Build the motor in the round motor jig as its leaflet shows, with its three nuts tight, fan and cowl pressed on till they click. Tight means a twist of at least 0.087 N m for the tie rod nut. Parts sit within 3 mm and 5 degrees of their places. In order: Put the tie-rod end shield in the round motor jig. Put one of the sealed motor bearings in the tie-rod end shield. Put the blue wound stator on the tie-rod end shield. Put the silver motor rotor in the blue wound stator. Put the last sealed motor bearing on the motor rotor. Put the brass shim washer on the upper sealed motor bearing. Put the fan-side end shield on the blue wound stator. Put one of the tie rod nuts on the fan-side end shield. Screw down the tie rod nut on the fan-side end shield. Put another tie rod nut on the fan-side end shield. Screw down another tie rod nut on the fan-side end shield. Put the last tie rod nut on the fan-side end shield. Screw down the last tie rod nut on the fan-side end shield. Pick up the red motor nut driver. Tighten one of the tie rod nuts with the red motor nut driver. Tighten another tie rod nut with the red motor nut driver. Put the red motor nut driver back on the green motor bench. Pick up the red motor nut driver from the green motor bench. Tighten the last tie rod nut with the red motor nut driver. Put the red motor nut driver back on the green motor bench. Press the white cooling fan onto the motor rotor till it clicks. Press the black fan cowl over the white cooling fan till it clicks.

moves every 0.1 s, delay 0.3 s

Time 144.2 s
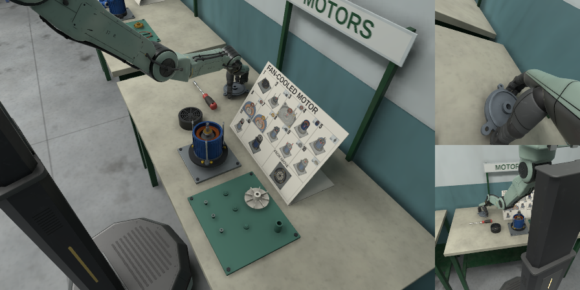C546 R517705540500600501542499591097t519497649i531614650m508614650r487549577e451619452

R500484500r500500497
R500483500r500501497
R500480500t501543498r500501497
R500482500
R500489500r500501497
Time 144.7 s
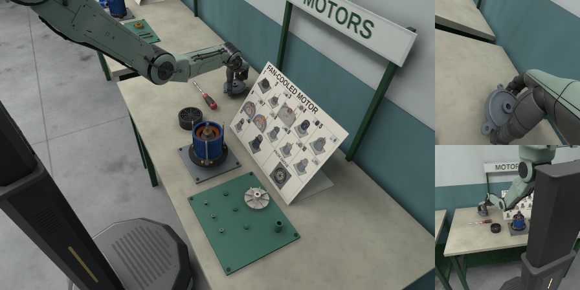C546 R517700540501600502542498591096t520498649i532613650m508613650r487549572e450621451

hold
hold
R500498500r500502499
hold
hold
R500493489500505500500
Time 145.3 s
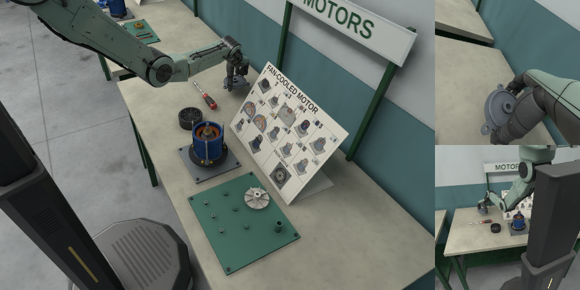C546 R517695540500600501542499591096t520498649i532613650m508613650r487551568e449622450

R499487478500510500500
R498484469500513500500
R498482466500515500500
R499483467499515500500
R499486473499513500500
R500490482499509500500
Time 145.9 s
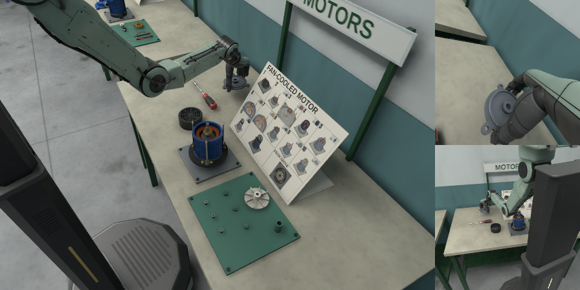C546 R516690530501600502555498583096t519498649i532613650m508613650r487552568e440630440

R500495491
R500497498500501500500
hold
hold
B497500500
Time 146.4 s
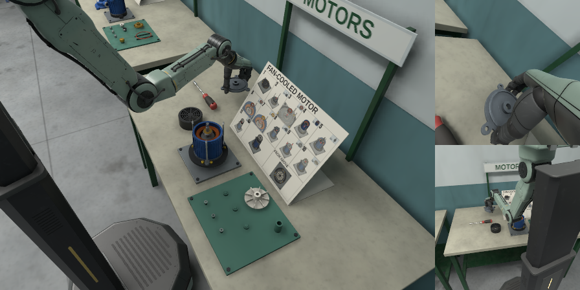C546 R516685520501600501568498573096t519498649i532613650m508613650r487552568e436634435

B488500500
R499498499i497477501 B474500500
R497496497500500500500 B462500500
B454500501
B451500501
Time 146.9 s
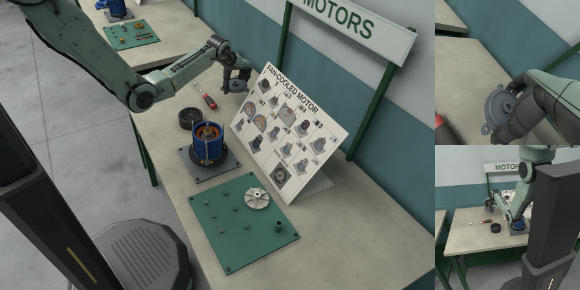C546 R514686518501600501569499573096t519498649i532613650m508613650r487552568e432634431

B453500500
B460500500
B470500500
B484500500
hold
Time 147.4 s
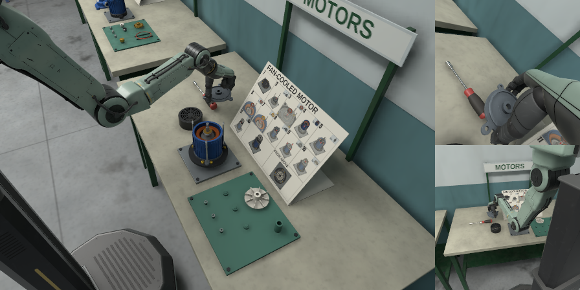C546 R494685501501600501568498573096t519498649i531613650m508613650r487552568e413634415

hold
R502501502
hold
hold
hold
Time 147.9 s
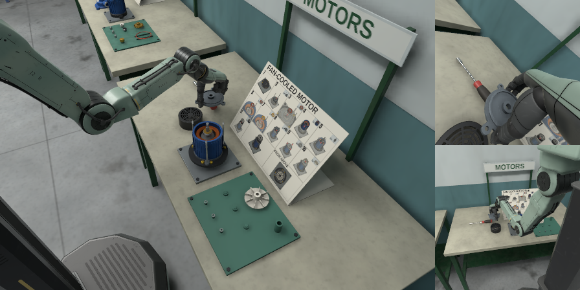C546 R491686497501600501568499573096t519498649i531613650m508613650r487552568e411634412

hold
hold
hold
R499497498
R499491491500504500500
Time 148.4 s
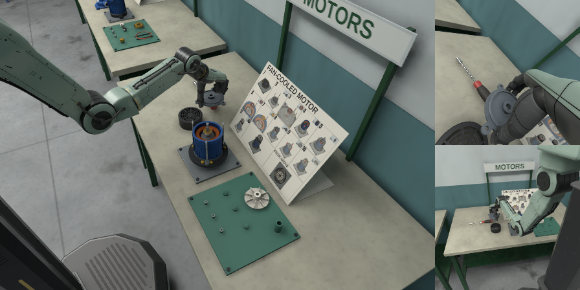C546 R490686497501600501568499573096t519498649i531613650m508613650r487552568e411634412

R499485482500508500500
R499477472500513500500
R498471462500517500500
R498466455500520500500
R497464452500522500500
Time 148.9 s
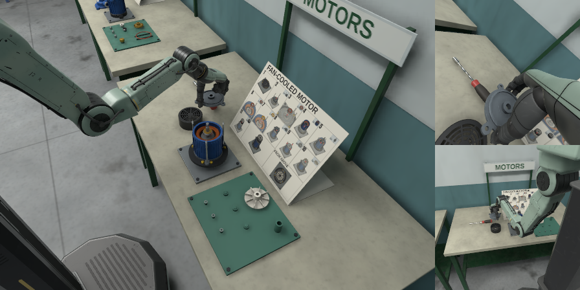C546 R490682492501600501574499567096t519498649i531613650m508613650r487552568e407636408

R497464452500522500500
R498465451499522501500
R498472449499523501500
R498480447499525500500
R498489447499524501500
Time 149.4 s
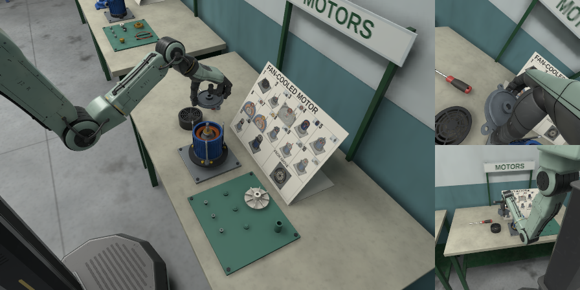C546 R489664467502600502594497533096t519498649i531613650m508613650r487552568e400640399

R498494452499522501500
R498498463499517500500
R499498476499511500500
R499499488498506501500
hold
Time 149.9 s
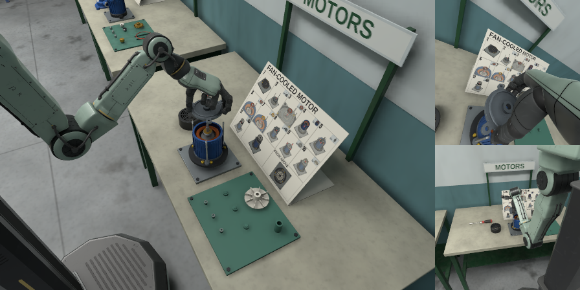C546 R488656440502600502600498491096t519498649i531613650m508613650r487552568e395642393

hold
R500498500
R500499500
R500506500
R500513500501500499500
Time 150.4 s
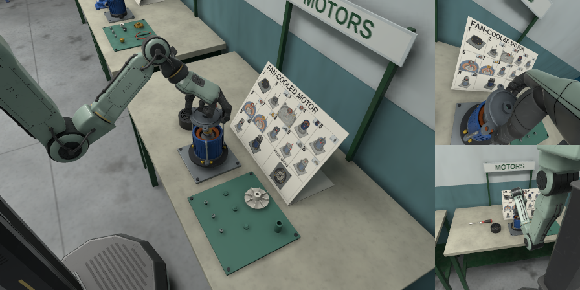C546 R488657436502600500599498483096t519498649i531613650m508613650r487552568e395642393

R499515500
R499514500
R500512500
R500510500
R500507500
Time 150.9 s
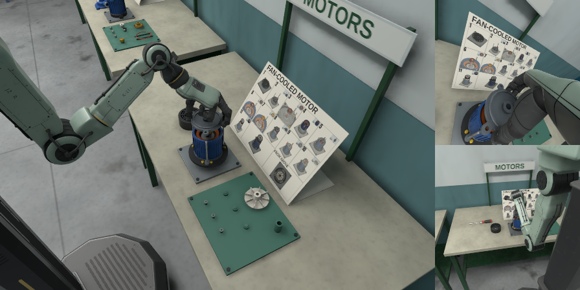C546 R488662436502600501599498483096t519498649i531613650m508613650r487552568e392642391

R499506499
R499504499
R500503500
R500503500
R500503500
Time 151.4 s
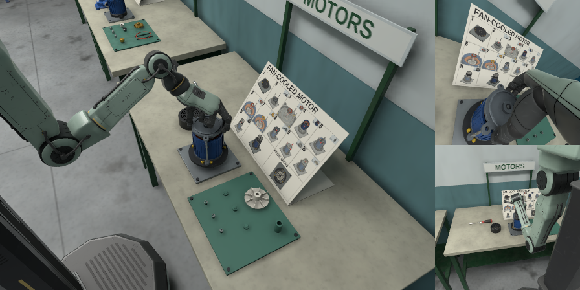C546 R488668436502600501599498484096t519498649i531613650m508613650r487552568e390643390

R500502500t500543498i497477500m502478498
R499502500
R499503500
R500503500
R500502499
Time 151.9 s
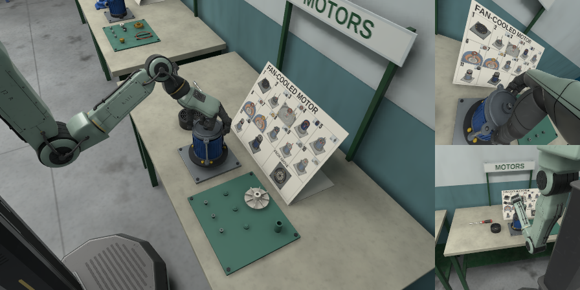C546 R488670436502600501599498483096t519498649i531613650m508613650r487552568e389643389

R499502499
hold
Rt502543498
hold
hold
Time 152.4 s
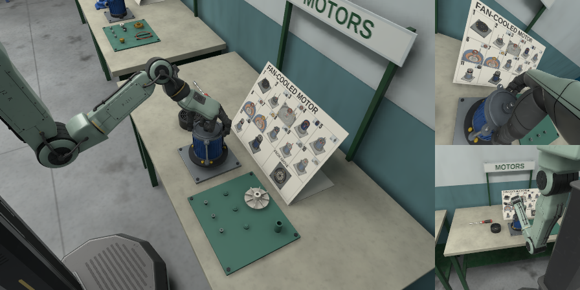C546 R488672436502600501599498483096t518498649i531613650m509613650r487552568e389643389

R499501499t501522502i498489501m500489500
Rt499500500i500499500m500499500
Rt500499500i500501500m500501500
hold
Rt500500501i499500500m500501500
Ri499501500
Rt500496500i499505500m500505500r500500501
Rt501492498i500509499m500511500r500498505
Rt501492498i500508499m499510500r500499506
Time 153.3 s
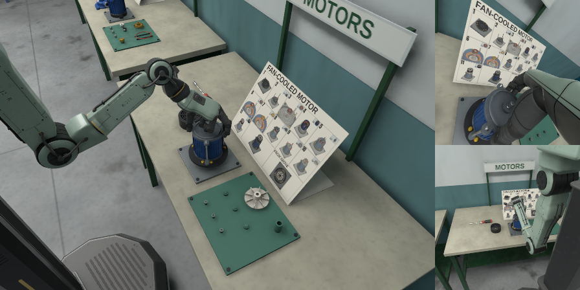C546 R488673435502600501599498484102t518494649i531616650m509616650r487552568e389643389

Rt501496499i500504500m499505500r500499506
Rr500499506
Rt500501500m500499500r500498505
R501496501r500498504
R501490500
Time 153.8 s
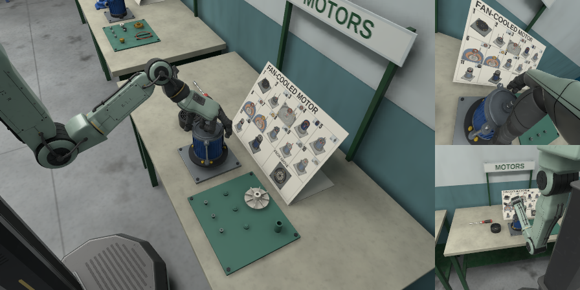C546 R488673435502600501599498483115t519486647i531626649m508626650r487551574e389643389

R500483500
R499478500
R500471500500500501500
R500465500499500502500
R501466500
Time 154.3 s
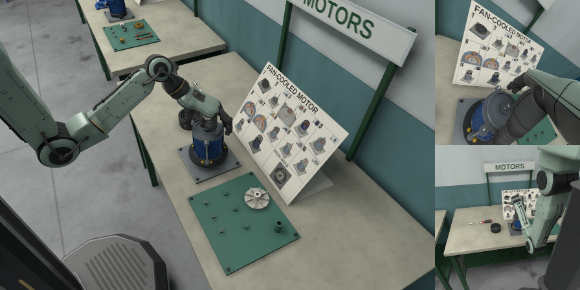C546 R488667436503600501599498483115t519488647i531625649m508625650r487548579e391642390

R501473500499500501500
R500483500
hold
hold
hold
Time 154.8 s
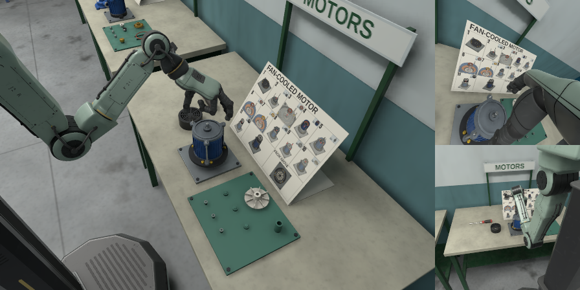C546 R488651435501600500599499483115t519488647i531625649m508625650r487548579e398641395

hold
Rm500499500
Ri497500500m499482499
Ri493500499m498452485
Ri491500499m499435458
Rt500499500i492501499m501449444
Rm502476457
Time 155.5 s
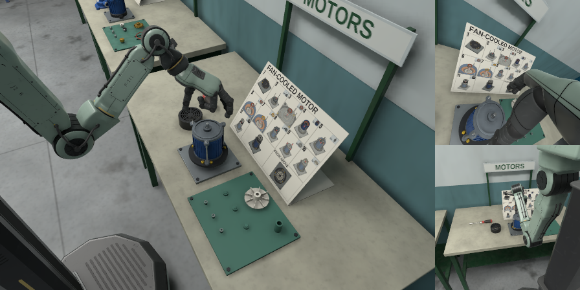C546 R488650436501600500599499483113t519488647i529625649m508614649r487548579e398641395

hold
Rm500499494
hold
R500502496t500504501i500496501
R500507488t500507502i500493502
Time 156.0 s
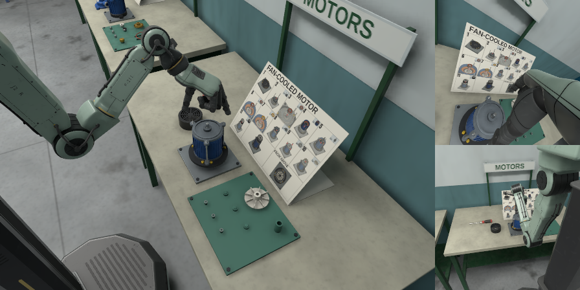C546 R488650436501600500599499483083t519486647i520625648m508553591r487548579e398641395

R499513478500499501500t500510501i500491501
R499518467t500511500i500490500
R499523459t500511500i500490500
R498527455t500509500i500490500
R498530453t500510500i500490499
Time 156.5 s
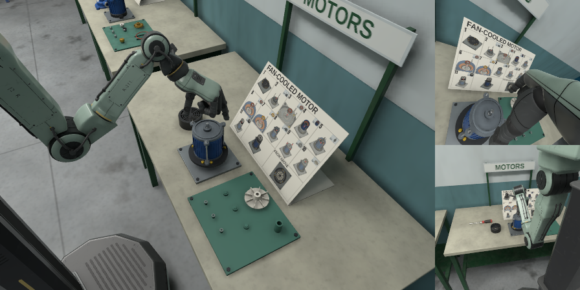C546 R488655429500600500599500484070t519495649i520616650m508553590r487548579e393642390

R498531453t500509497i500489493
R498532453t500510491i500489488
R499532454t501510485i502490484
R499530456499500499500t501508485i502491487
R499527460t502506488i502491493
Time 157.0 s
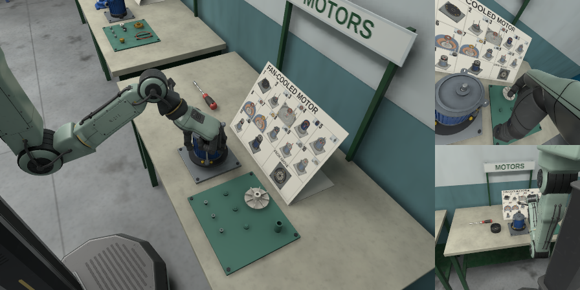C546 R487670404499600501599501485045t520511647i520598646m508553590r487548579e378643382

R499522468t502507494i502491498
R499516478t501509497i501490499
R500509487t500510499i501490500
Ri500495500
R500500499t500506500i500495500
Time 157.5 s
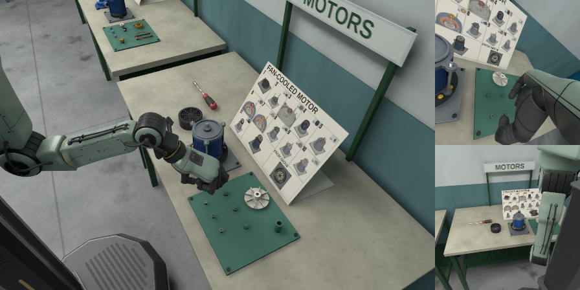C546 R487685382500600501599500485024t522524629i523583631m508553590r487548579e371643382

R500500500t500507500i500497500
Rt501498500i501497499
Rt501505497i502490496m500500497r500500498
Rt500499500i500499500m500499500r500500501
Rt499503500i499502501m500500501r500500501
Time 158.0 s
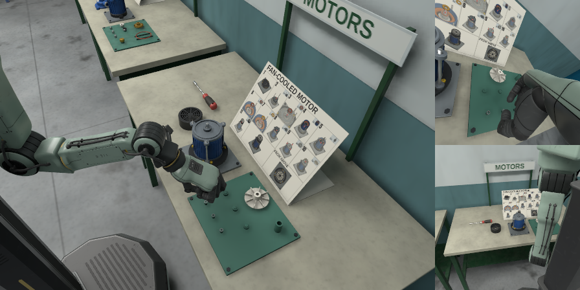C546 R487686380500600500599500485008t522536629i524574631m508553590r487548579e371643383

Rt500499501i499504502
R500508502t501506497i501495497m500500498r500500498
R501518504t500501500i500501500m500500499r499500500
R501528506t500501501m500500501r500500501
R501534508t499499502m500500502r500500501
